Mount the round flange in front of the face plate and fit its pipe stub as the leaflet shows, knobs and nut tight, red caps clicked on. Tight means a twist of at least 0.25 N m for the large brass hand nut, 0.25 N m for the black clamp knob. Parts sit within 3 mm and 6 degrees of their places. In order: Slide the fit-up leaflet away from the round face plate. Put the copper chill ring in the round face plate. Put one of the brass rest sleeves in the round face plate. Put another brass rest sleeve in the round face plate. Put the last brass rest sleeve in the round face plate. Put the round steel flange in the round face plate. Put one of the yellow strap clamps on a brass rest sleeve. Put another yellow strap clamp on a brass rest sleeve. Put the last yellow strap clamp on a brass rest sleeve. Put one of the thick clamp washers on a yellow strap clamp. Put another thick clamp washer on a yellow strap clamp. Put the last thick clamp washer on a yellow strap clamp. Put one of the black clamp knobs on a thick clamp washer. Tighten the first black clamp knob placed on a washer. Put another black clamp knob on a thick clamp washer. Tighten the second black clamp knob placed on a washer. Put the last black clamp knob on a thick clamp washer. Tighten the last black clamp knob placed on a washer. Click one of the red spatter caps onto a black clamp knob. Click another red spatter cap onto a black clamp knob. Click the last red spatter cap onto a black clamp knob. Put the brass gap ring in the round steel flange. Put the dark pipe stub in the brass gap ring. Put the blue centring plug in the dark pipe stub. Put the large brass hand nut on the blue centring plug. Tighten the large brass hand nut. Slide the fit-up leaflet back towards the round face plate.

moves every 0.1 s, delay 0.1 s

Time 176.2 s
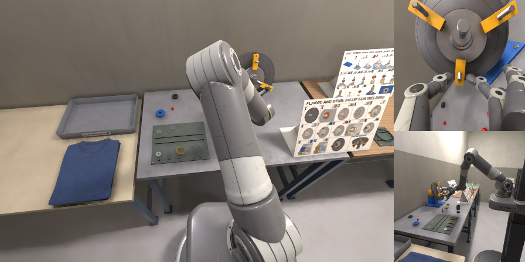C554 R560663429494539592553579470030t500472675i530609669m500526678r470611668e510562330 E500554

R502491480i500514490
R502493486i500510492r500507494
R502496491i500506495r500504496
R501498496
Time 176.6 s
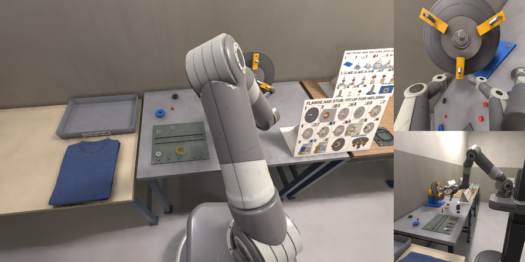C554 R561659422494539592553579470032t500472675i530623658m500527678r470623658e511557326 E500554

Rr500502499
hold
hold
Rt500496502m500503501
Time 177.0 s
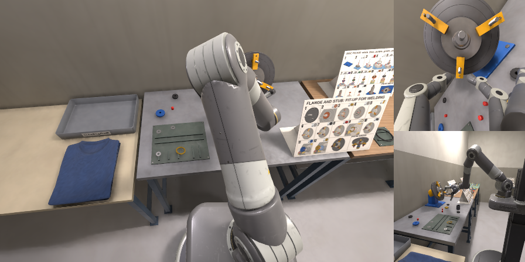C554 R561659422493539592553579470032t500472675i530624657m500527678r470625657e511557326 E500554

Rt500482506m500518505
Rt500458506m500540505
Rt500444500m500549501
Rm500545495
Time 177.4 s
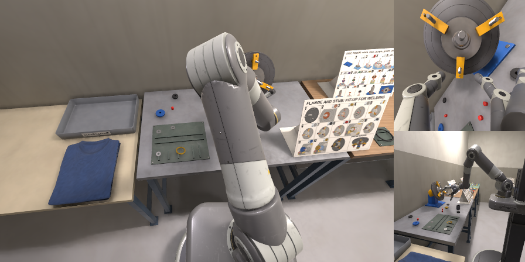C554 R561659422493539592553580470104t500436683i530624657m500564684r470625657e511557326 E500554

Rt500475494
Rt500485494
Rt500492496
Rt500495498
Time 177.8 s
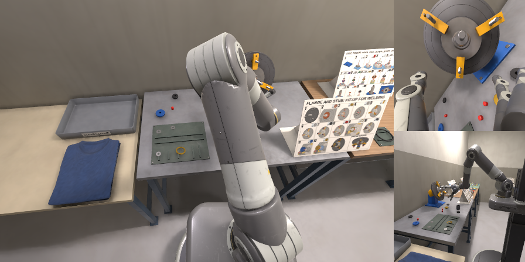C554 R561659422493539592553580470152t500409676i530624657m500590678r470625657e511557326 E500554

R499499497t500507500m500492500
R496498492498499499500t500512500m500488500
R488500489495498495500t500511499m500490499
R476504488491496491500t500509499m500490499
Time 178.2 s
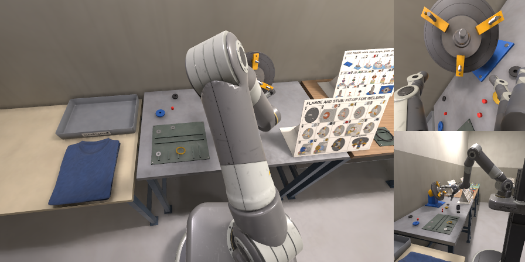C554 R558659419493542590556577469136t500419676i530624657m500579679r470625657e509554323 E500554

R464510490485492486500t500507499m500489499
R456514492480489482500t500507500m500488500
R457514493480488481500t500507500m500488500
R462513495482487484500t500507500m500487500
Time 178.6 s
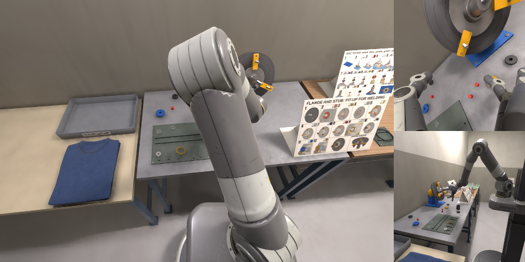C554 R543664415493562578575555462117t500426676i530624657m500567678r470625657e504549313 E500554

R467512497483487486500t500508500m500488500
R474510498486488488500t500508500m500488500e519489495
R479507499490489491500t500509500m500488497e517492499
R483505499491490493500t500509500m500488492e505499502
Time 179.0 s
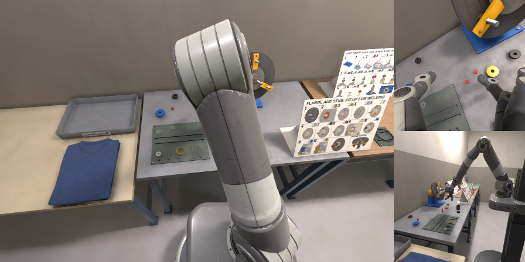C554 R528670413495580560591528470090t500436676i530624657m500549677r470625657e508543308 E500554

R484506499491491494500t500510500m500487486e488506502
R484508498492491494500t500510500m500488486e475512502
R483508498492491493500t500510500m500489491e468517502
R475510497488485492500t500510497m500490496e461524503
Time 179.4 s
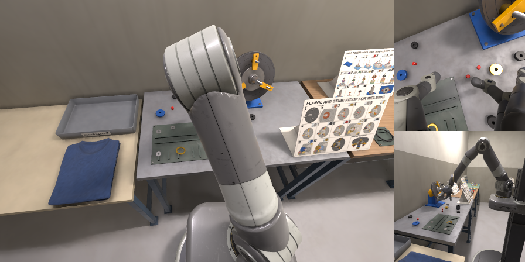C554 R522673413496586550596517479065t500445676i530624657m500534662r470625657e503546308 E500554

R465514496483478489500t500512490m500492499
R458517496482473488500t500512485m500495499
R455519495482470489500t500511485
R454520494483469491500t500510490
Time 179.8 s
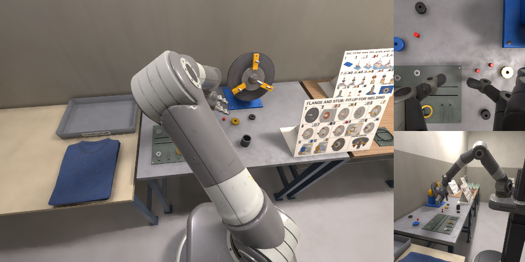C554 R504680410498597523598498518039t500463662i530624657m500525660r470625657e486560312 E500554

R453520495486470494500t500508496
R451521495488472496500t500506499
R452521494491474498500t500505501
R454522494493477499500
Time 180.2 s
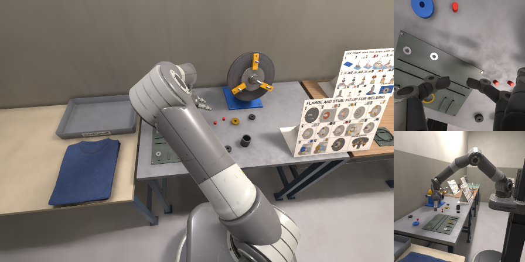C554 R482690407500600505581497559031t500471657i530624657m500525660r470625657e482571318 E500554

R457522495495481500500
R466522497498486500500t500501500
R477520498499491501500
R487516498500495501500
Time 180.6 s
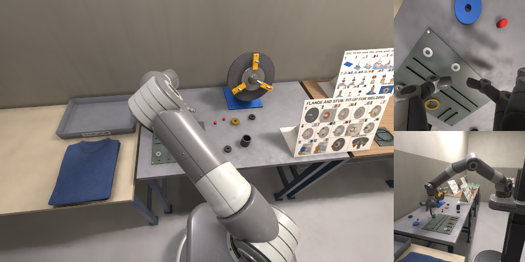C554 R468698405501600500566499575029t500473658i530624657m500525660r470625657e479578321 E500554

R495512499
R499507500
R501503500
R501501500
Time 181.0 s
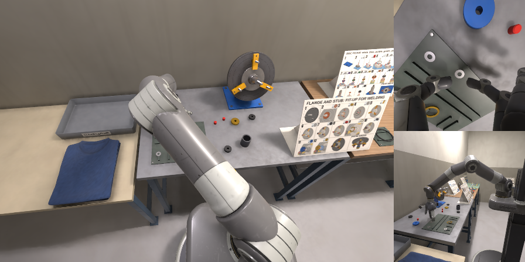C554 R466703405500600500564500577029t500473658i530624657m500525660r470625657e477581322 E500554

hold
R500500500
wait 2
R501508500
R501516500
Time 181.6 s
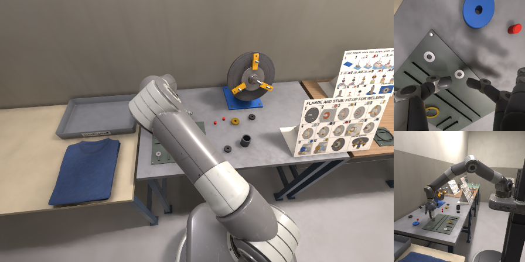C554 R466704405500600500564500577029t500473658i530624657m500525660r470625657e477582323 E500554

R500517500
R499512500
R500506500
hold
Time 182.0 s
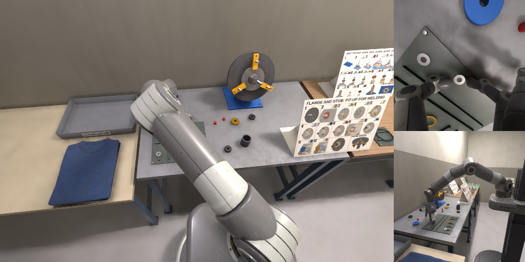C554 R466710405500600500564500577028t500473658i530624657m500525660r470625657e477585324 E500554

R501501500
hold
Rt500503500m500496500
Rt500504500
Rm500496500
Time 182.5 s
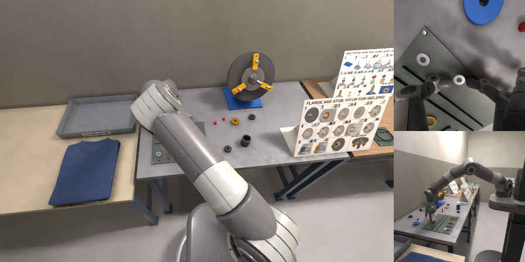C554 R466710405500600500564500577025t500474658i530624657m500523660r470625657e477585324 E500554

Rt500504500m500496500
Rm500496500
Rt500503500m500496500
Rt500499500m500500501
Rt500500499i500498501m500497499r500499501
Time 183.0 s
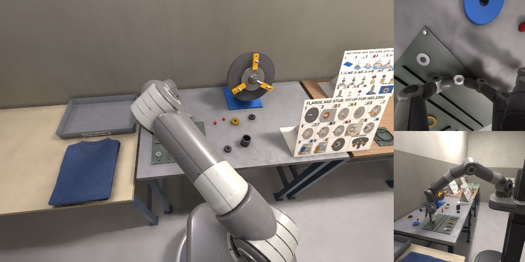C554 R466710405500600500564500577018t500477658i530624657m500519660r470625657e477585324 E500554

Rt500502498i500494505m500494497r500495504
Rt500504498i500493506m500493496r500492507
Ri500492506m500494497r500493506
Rt500505498i500492506m500492497r500492506
Ri500492506r500491506
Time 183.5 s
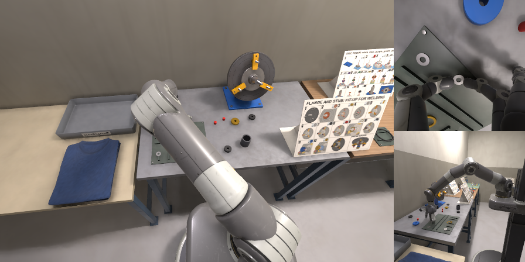C554 R466710405500600500564500577018t500477657i530614665m500518660r470616665e477585324 E500554

Ri500492505r500493505
R500499500i500492505r500492505
R500490500i500492505r500492505
R501480500i500492505
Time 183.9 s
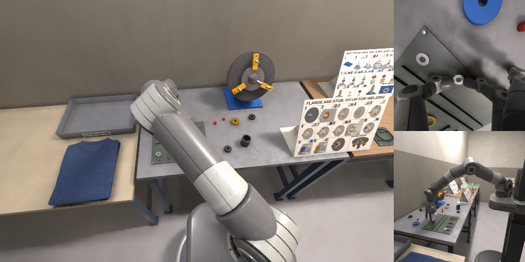C554 R466708405501600500564499577017t500477658i530606670m500518660r470607671e477584323 E500554

R508471502500502500500i500492505r500494503
R516467504500503500500
R524464507500505500500i500496502r500495502
R531462509501506501500r500495502
